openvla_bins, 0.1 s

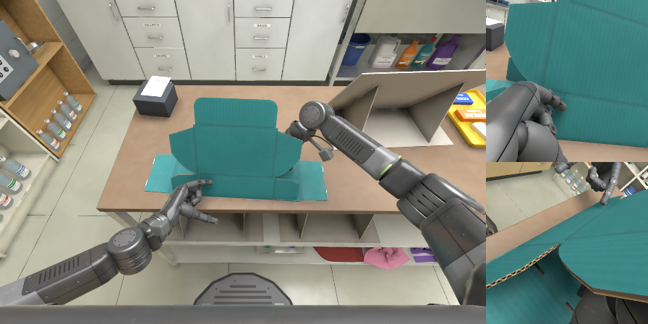R 91 31 712, 0 57 82, -96 24 -16, 73, tips 15 -12 123, 15 108 123, 6 44 74, -10 40 66, -21 39 60. L -88 100 617, 78 10 61, 20 89 -41, 66, tips 15 12 123, 15 -96 126, 6 -44 74, -10 -40 66, -21 -39 60. Base. Head 0 55. Camera 1453, 0 -57 -82

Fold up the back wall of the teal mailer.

128 128 128 128 128 128 154 128 128 128 128 128 128 128 128 128 128 128 128 128 128 128 128 128 128 128 128 128 180 128 128 128 128 128 128 128 128 128 128 128 128 128 128 128 128 128 128 128 128
